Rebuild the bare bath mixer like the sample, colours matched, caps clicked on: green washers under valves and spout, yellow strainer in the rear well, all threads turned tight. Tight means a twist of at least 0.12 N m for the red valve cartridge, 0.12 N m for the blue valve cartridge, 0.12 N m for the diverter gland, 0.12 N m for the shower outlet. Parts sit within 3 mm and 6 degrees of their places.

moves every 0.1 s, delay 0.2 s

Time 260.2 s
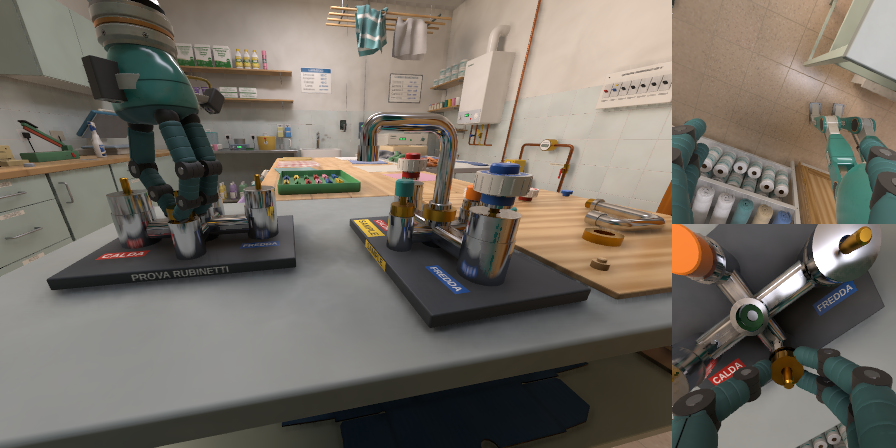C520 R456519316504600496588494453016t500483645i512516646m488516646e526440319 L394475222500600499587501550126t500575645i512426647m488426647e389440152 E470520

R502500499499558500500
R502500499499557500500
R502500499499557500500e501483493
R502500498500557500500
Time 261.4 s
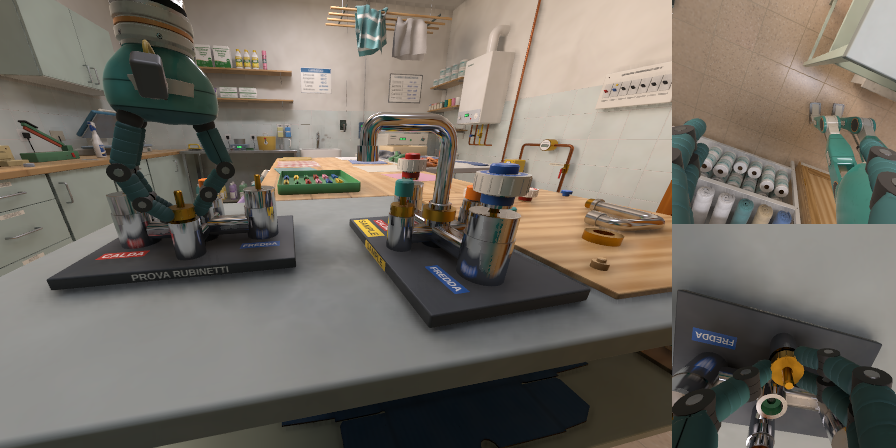C520 R458519316495600499413495451016t500483645i512516646m488516646e526424311 L394475222500600499587501550126t500575645i512426647m488426647e389440152 E470520

Rt500505498i500496499m500495499
Rt500499500i500501500m500501500
Rt500498500i500502500m500502500
Rt500497500i500503500m500503500
Rt500497500i500504500m500504500
Rt500495500i500505500m500505500
Rt500497500
Rt500498500
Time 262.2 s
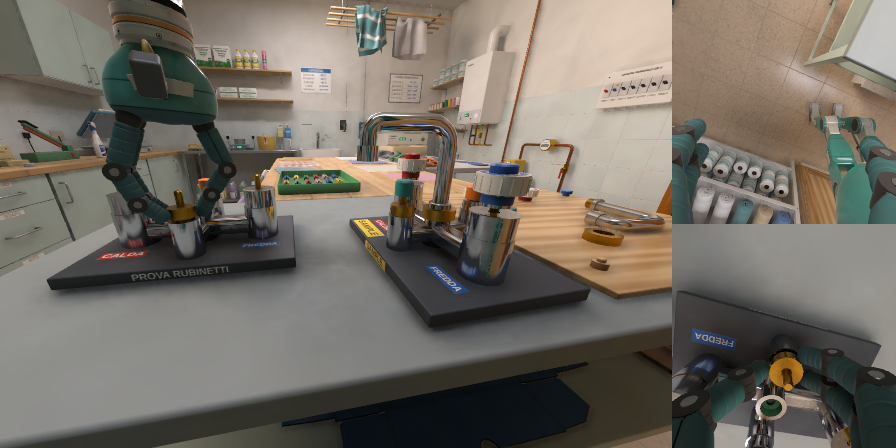C520 R458519316495600499413495451025t500478645i512520646m488521647e526424311 L394475222500600499587501550126t500575645i512426647m488426647e389440152 E470520

Rm500500499
R500500500500496500500
R500500500500477500500
R499499501500456499500
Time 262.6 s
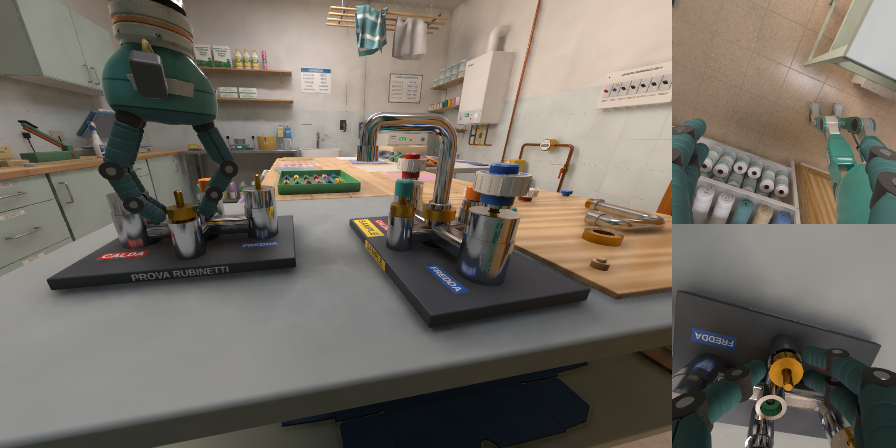C520 R458519316495600499414495450031t500476645i512523646m488523646e526424311 L394475222500600499587501550126t500575645i512426647m488426647e389440152 E470520

R499499502501446499500
R499500501501444499500
R499500500501444499500
R499500499501444499500e498510504
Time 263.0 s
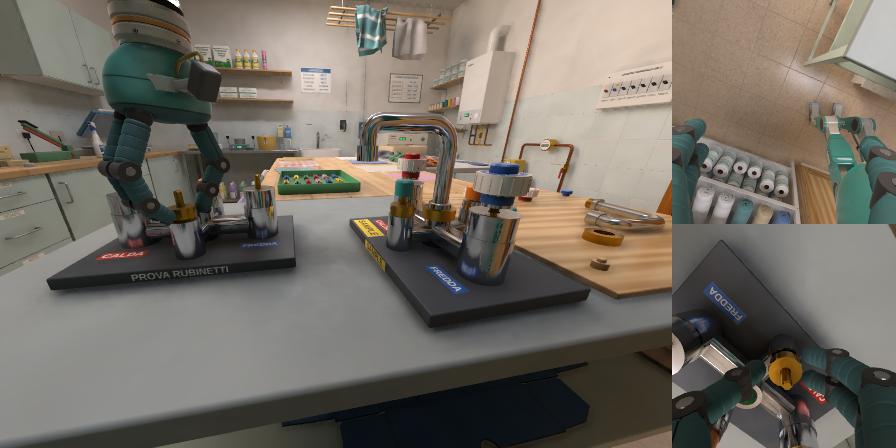C520 R457519316498600496462495408031t500476645i512523646m488523646e527429314 L394475222500600499587501550126t500575645i512426647m488426647e389440152 E470520

R499500499501444500500
R499499499501443500500
R499499500501444500500
R500501500501444500500
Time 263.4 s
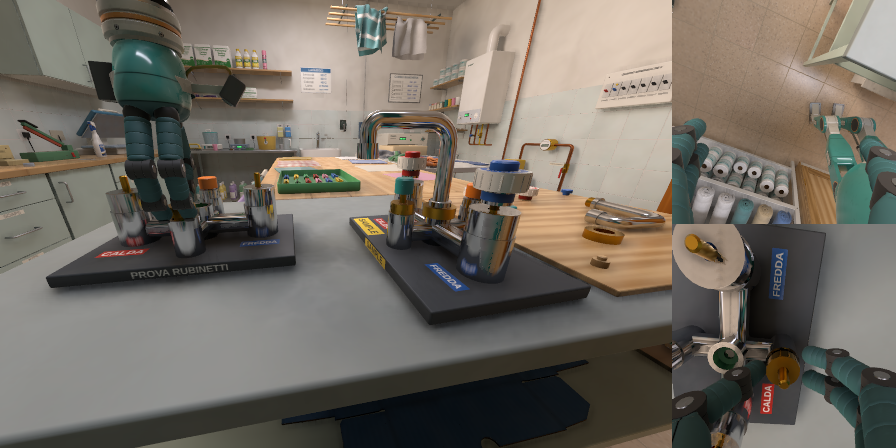C520 R457518316502600497544496410031t500476645i512523646m488523646e527434317 L394474222500600499587501550126t500575645i512426647m488426647e388440152 E470520

R500501499500444500500e501507503
R500500499500444500500
R499500499500444500500
R500500499500444500500
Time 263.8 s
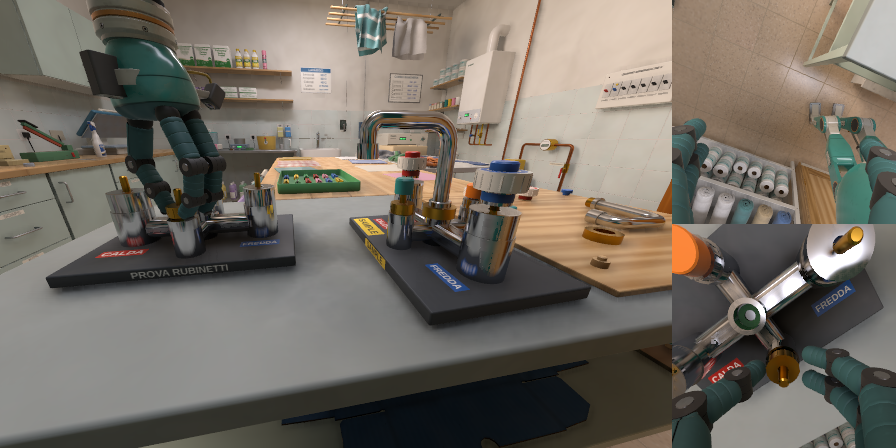C520 R457518315504600499596496474031t500476645i512523646m488523646e527438319 L394474222500600499587501550126t500575645i512426647m488426647e388440152 E470520

R501500500501443500500
R501500500501443500500e504505503
R500500499500444500500
R500500499500444500500
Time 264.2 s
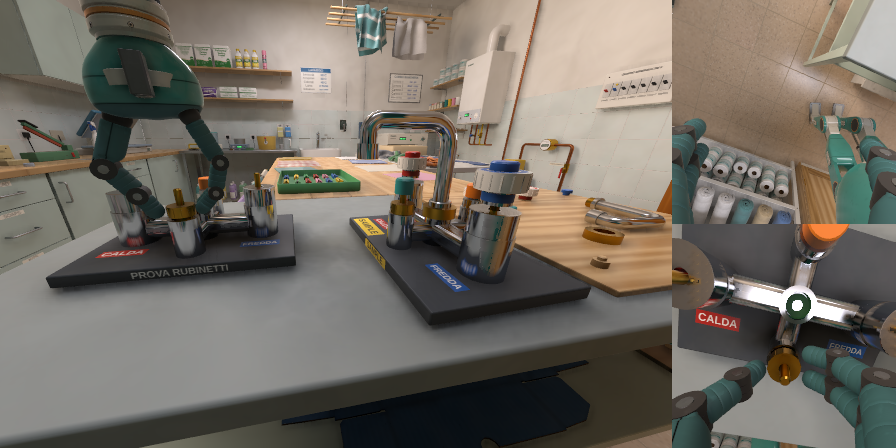C520 R457518315503600502583496555031t500476645i512523646m488523646e527442321 L394474222500600499587501550126t500575645i512426647m488426647e388440152 E470520

R501501500500444500500e505504503
R501500500500444500500
R501499500500444500500
R501500500500444500500
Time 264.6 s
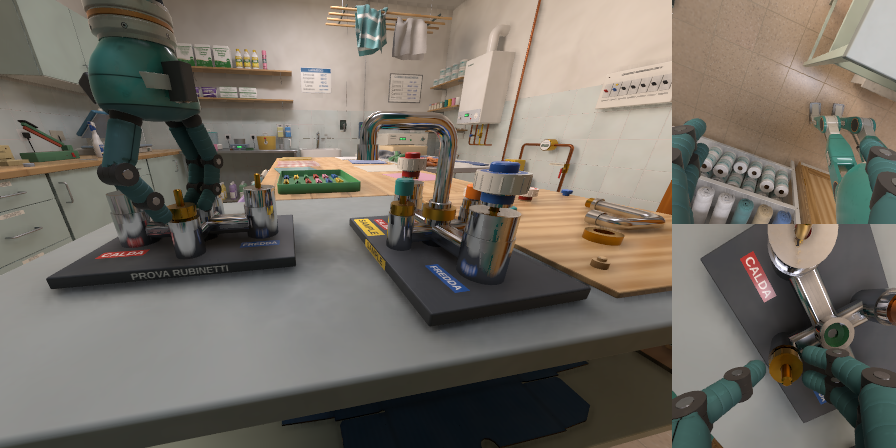C520 R457518315501600503514497599031t500476645i512523646m488523646e529445322 L394474222500600499587501550126t500575645i512426647m488426647e389440152 E470520

R501500501500444500500
R501500501500444500500e504506503
R500501501501444500500
R500500500501447500500
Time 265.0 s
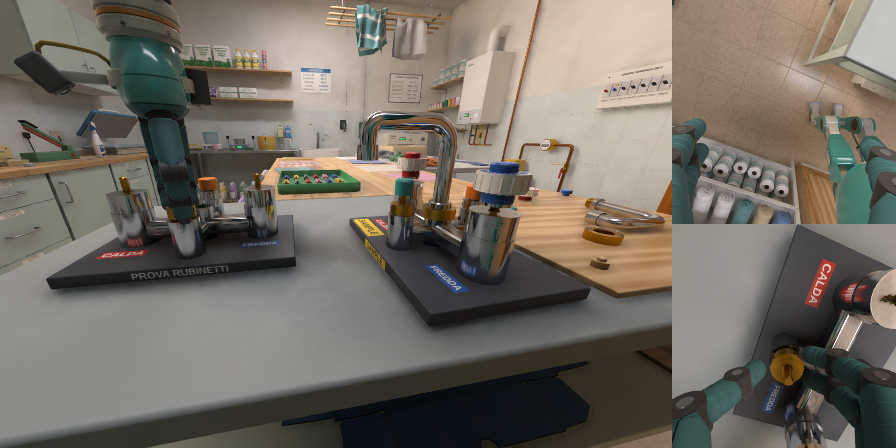C520 R458518315498600502435497576031t500476645i512523646m488523646e532448324 L394475222500600499587501550126t500575645i512426647m488426647e388440152 E470520

R500500500500467500500
R500500500
R500500500500498500500
hold
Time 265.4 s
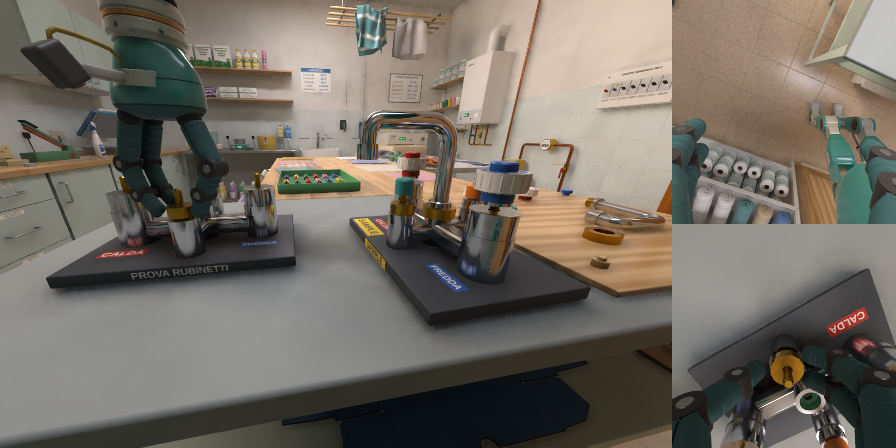C520 R457518315497600501403497525031t500476645i512523646m488523646e533451325 L394474222500600499587501550126t500575645i512426647m488426647e388440152 E470520

hold
Rt500504500i500497500m500497500
Rt500505500i500496500
Rt500505500m500496500
Rt500505500i500496500m500496500
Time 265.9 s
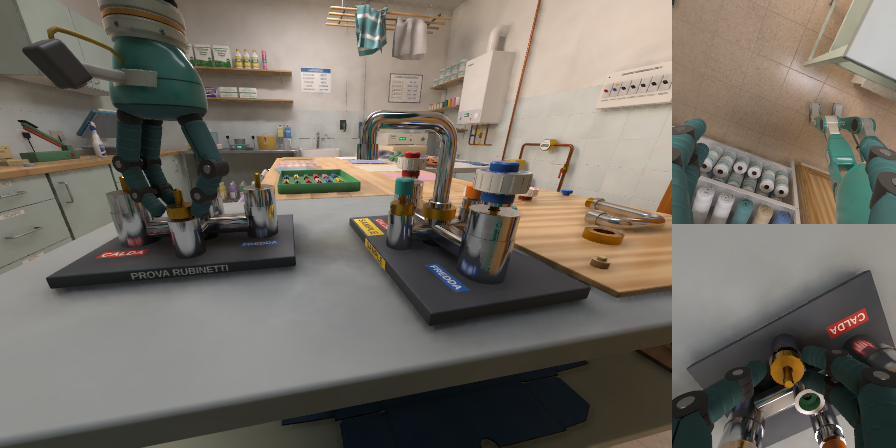C520 R457518315497600501403497524027t500478645i512522646m488522646e533451325 L394474222500600499587501550126t500575645i512426647m488426647e388440152 E470520

Rt500505500i500496500
Rt500499500i500496500m500501500
Rt500508497i500495498m500495498
Rt500523489i500484494m500483494
Rt500529485i500479491m500478491
Rm500479491
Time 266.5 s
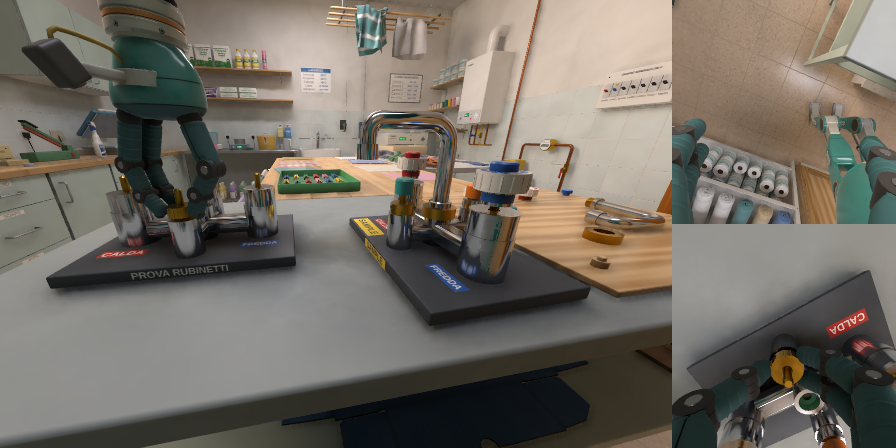C520 R457518315497600501403497524020t500482645i512518647m488519646e533451325 L394474222500600499587501550126t500575645i512426647m488426647e388440152 E470520

R500499500500504500500t500528485i500478491m500478491
R500499500500524500500t500528484i500478490m500477490
R499499500500545500500t500529484i500477490m500476490e497491497
R499499499500555500500t500529483
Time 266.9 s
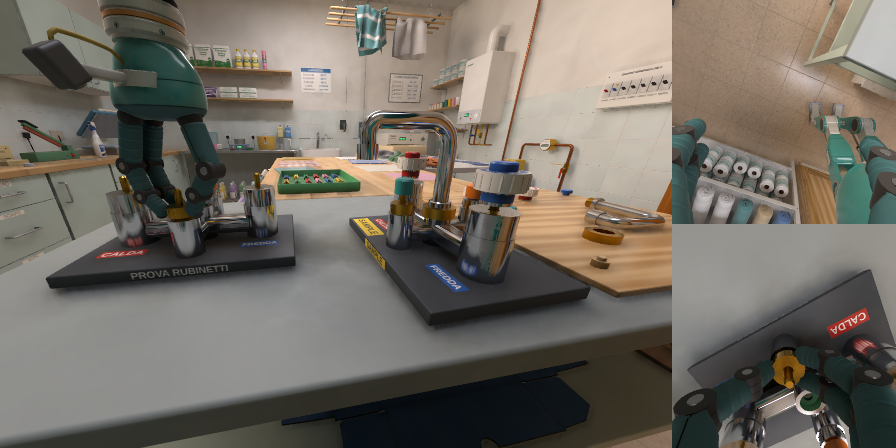C520 R458518315497600501404497527016t500485645i512517646m488518646e533451325 L394474222500600499587501550126t500575645i512426647m488426647e388440152 E470520

R499500500500557500500t500533480i500474488m500473488
R499500500499557500500t500534478i500472486m500471486
R499499500499557500500t500535477e495491496
R500499500500557500500t500536476i500471485
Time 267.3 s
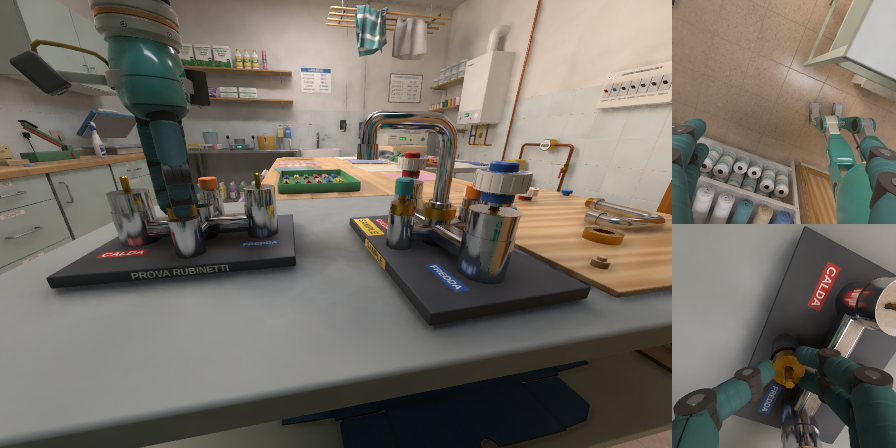C520 R457518315499600503448497585015t500485645i512517646m488517646e531448323 L394474222500600499587501550126t500575645i512426647m488426647e388440152 E470520

R500499500500557500500m500471486
R500499500500557500500
R500499500500557500500e495491495
R501499500499557500500
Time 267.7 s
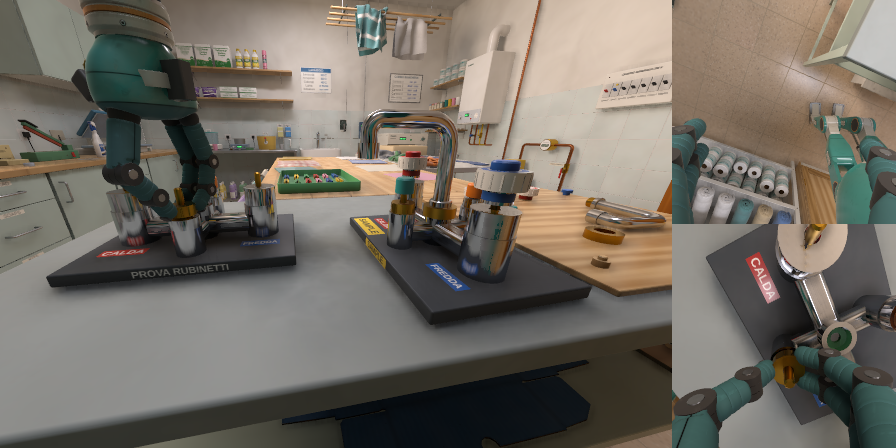C520 R457518315501600503530496595015t500485644i512517646m488517646e529445322 L393474222500600499587501550126t500575645i512426647m488426647e389440152 E470520

R501499500499557500500
R501500500499557500500
R501499500500557500500e498491496
R502499499500557500500
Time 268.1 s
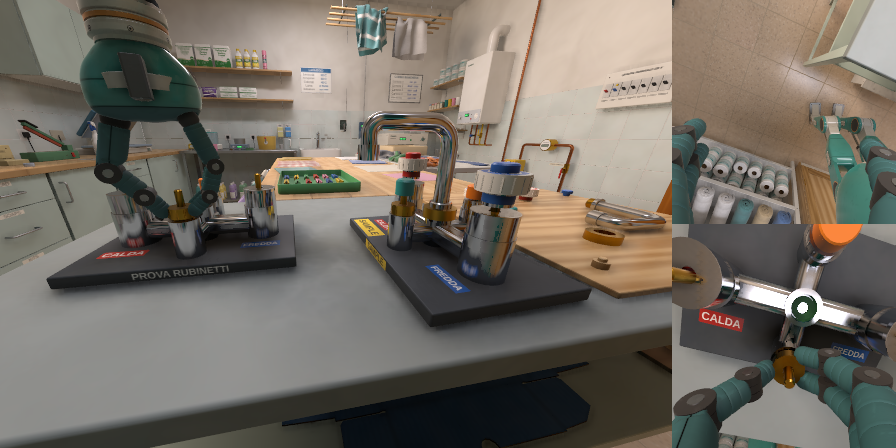C520 R456519315503600501592496539015t500485644i512517646m488517645e527442320 L393475222500600499587501550126t500575645i512426647m488426647e389440152 E470520

R502499499499557500500
R502499499499557500500e499490496
R502499498499557500500
R502499498500557500500
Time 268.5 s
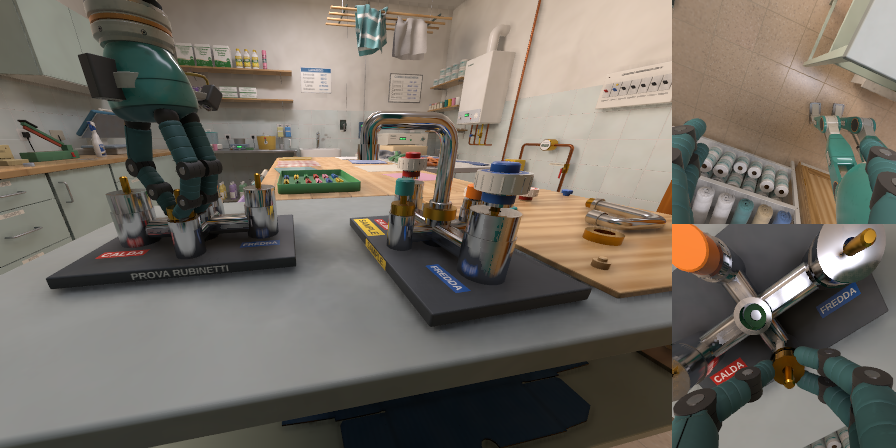C520 R456519316503600499590497456015t500485644i512516646m488517645e526439319 L394475222500600499587501550126t500575645i512426647m488426647e389440152 E470520

R501499498500557500500
R501499497499556500500e498486493
R501499497499556501500
R501499497500557500500
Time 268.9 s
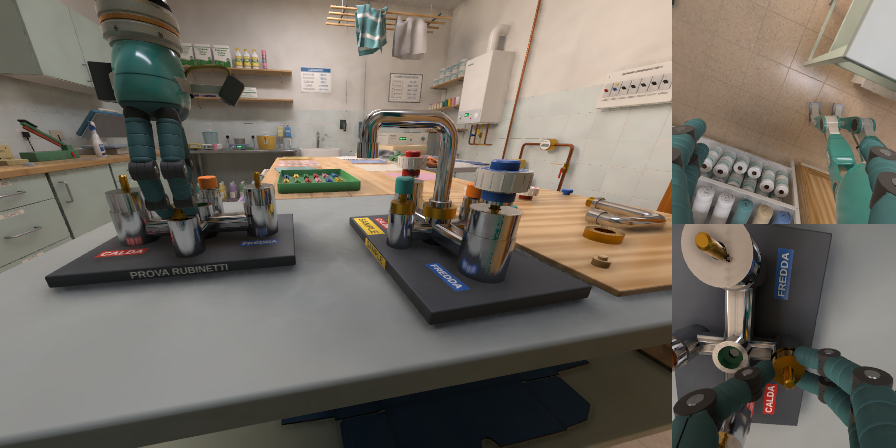C520 R457518316502600497525497403015t500485644i512516646m488517645e526434317 L394474222500600499587501550126t500575645i512426647m488426647e388439152 E470520

R500499497500557500500
R500499497499557500500
R499499497499553501500
R499499497500533500500
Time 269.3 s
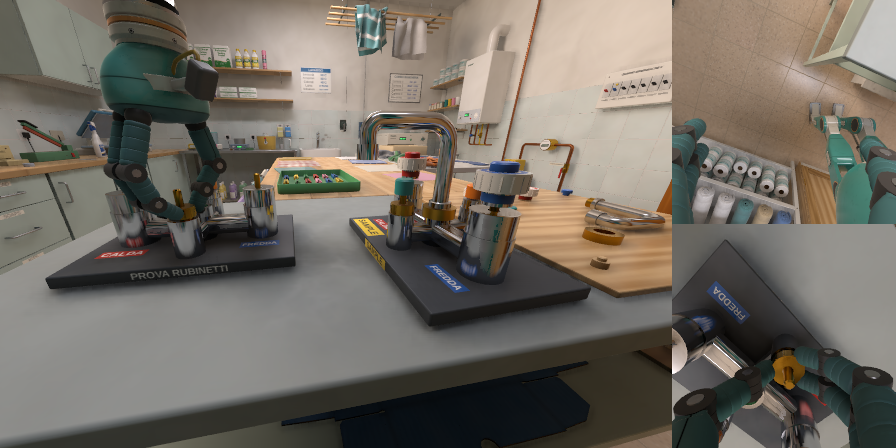C520 R457519316499600498443498418015t500485644i512516646m488517645e526428313 L394474222500600499587501550126t500575645i512426647m488426647e388440152 E470520

hold
hold
hold
Rt500528484i500478490m500477490
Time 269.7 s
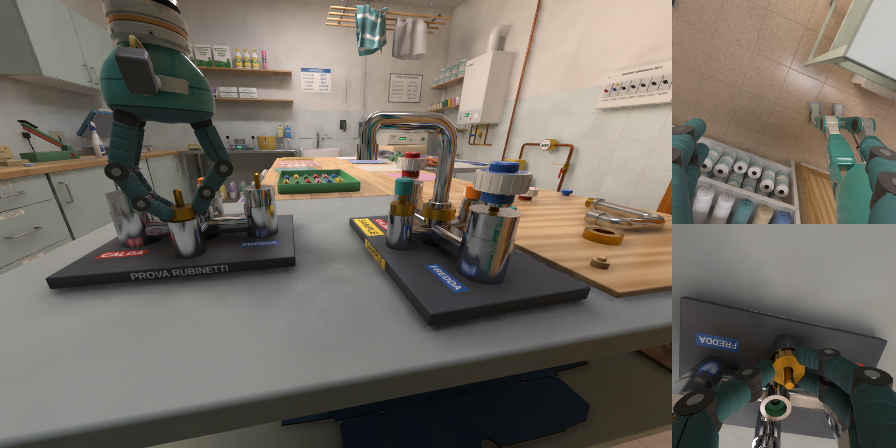C520 R458519316498600499410498456015t500485644i512516646m488517645e524424311 L394474222500600499587501550126t500575645i512426647m488426647e388440152 E470520

Rt500510496i500492497m500492497
Rt500499500i500501500m500501500
Rt500498500i500502500m500502500
R499500499t500498500i500503500m500503500
Rt500498499i500504500m500504500
hold
Ri500502500m500501500
